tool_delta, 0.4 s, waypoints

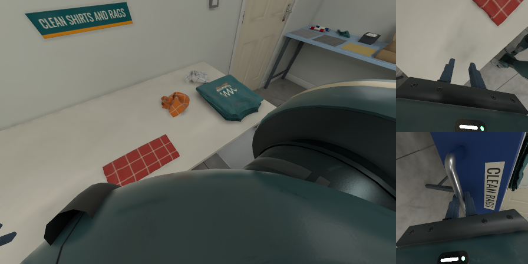R 401 676 245, -28 47 84, -28 -87 40, 14. L -483 407 -3, -5 92 38, 90 20 -38, 34. Base. Head -36 53. Camera 1367, 0 79 61, 100 0 0

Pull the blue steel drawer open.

R497492490502500501486 L501500500 B500500500 E501500
